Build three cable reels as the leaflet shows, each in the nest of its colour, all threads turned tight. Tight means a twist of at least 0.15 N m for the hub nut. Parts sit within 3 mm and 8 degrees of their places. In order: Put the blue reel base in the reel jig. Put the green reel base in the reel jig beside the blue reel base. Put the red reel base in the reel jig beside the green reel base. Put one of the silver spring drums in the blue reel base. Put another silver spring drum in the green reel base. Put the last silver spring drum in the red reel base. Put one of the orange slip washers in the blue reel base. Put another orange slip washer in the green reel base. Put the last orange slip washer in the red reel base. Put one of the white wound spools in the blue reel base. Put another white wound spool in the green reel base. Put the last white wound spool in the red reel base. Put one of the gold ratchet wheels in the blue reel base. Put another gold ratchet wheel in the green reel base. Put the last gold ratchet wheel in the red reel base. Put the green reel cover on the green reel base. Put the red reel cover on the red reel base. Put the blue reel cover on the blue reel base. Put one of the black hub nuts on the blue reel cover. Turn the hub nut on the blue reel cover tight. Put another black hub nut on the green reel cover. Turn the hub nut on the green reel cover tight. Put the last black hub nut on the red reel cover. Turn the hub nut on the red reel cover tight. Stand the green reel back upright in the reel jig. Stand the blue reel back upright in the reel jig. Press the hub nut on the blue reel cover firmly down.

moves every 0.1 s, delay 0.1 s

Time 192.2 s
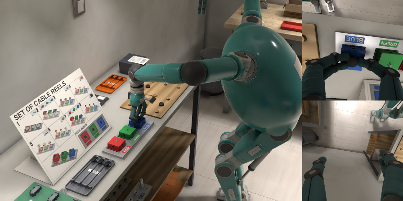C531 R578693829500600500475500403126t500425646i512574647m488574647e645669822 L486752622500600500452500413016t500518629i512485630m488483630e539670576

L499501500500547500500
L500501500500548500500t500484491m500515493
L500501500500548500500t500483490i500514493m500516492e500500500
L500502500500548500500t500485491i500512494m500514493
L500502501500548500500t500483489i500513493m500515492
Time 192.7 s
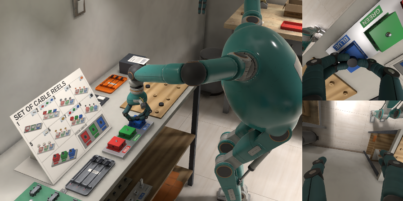C531 R578693829499600500475500403126t500425646i512574647m488574647e645669822 L486753622500600500400500491016t500518629i512486630m488484631e539670576

L500502501500548500500t500482488i500514492m500516491
L501501501500549500500e500500500
L501501501500549501500
L501502501500548501500
L501502501499548500500
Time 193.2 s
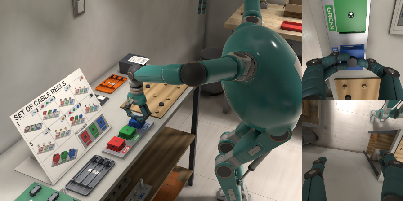C531 R578693829499600500475500403126t500425646i512574647m488574647e645669822 L485753622500600501431499572016t500518629i512486630m488484631e539671576

L501502501499549500500e499500501
L502502501500547500500
L502502501500539500500
L502502501500531500500
L502502500500528500500
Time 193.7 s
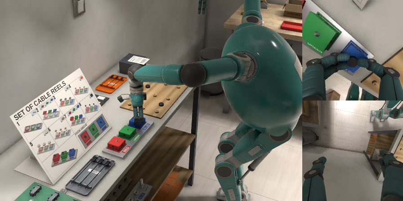C531 R578693829500600500475500403126t500425646i512574647m488574647e645669822 L485753623499600500491500600016t500518629i512486630m488484631e539671576

L502502500500527499500
L502502500500527499500
L502502500500528500500e500498501
L502502500500528500500
L502502500500526500500
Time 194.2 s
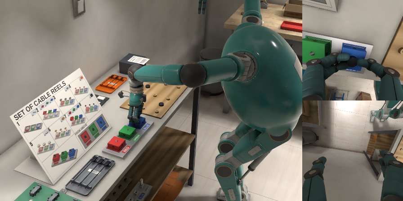C531 R578693829500600500475500403126t500425646i512574647m488574647e645669822 L485753623500600500541500591016t500518629i512486630m488484631e538671576

L502502500500519500500
L502502500500513499500
L502502500500510499500
L500500500500498500500
hold
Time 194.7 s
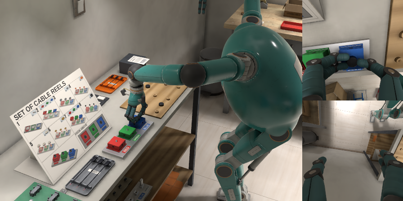C531 R578693829500600500475500403126t500425646i512574647m488574647e645669822 L485753623500600500557500582016t500518629i512485630m488484631e538671576

hold
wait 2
L500500500500499500500t500487493i500511494m500512494
Lt500496498i500503498m500504498
L500500500500499500500t500501500i500499500m500499500
L500499500500498500500t500503500i500498500m500498500
